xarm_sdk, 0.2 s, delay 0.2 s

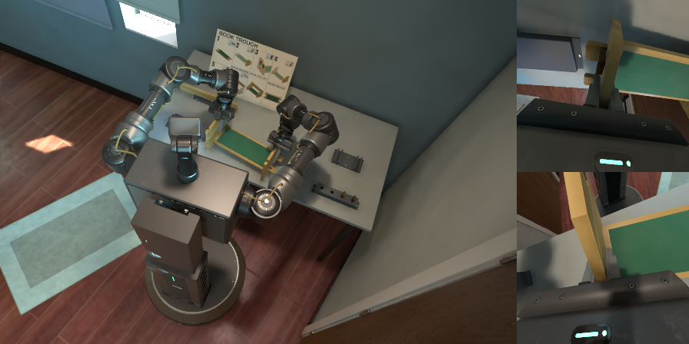R 449 -214 74, -59 11 -80, 19 98 -1, 12. L 504 71 91, -37 2 -93, -19 -98 6, 12. Base. Camera -431 -278 1569, 47 6 -88, 32 -94 10
right.set_servo_cartesian([449.4, -214.2, 74.2, -179.2, -37.1, 168.5])
right.set_gripper_position(90)
left.set_servo_cartesian([504.3, 71.0, 91.1, 176.6, 21.5, -12.3])
left.set_gripper_position(91)
base.move(0.0, 0.0, 0.0)

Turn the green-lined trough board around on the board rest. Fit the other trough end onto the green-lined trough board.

right.set_servo_cartesian([448.1, -218.5, 75.0, -180.9, -37.2, 169.4])
right.set_gripper_position(4)
left.set_servo_cartesian([502.8, 64.9, 92.7, 174.4, 21.6, -13.2])
left.set_gripper_position(2)
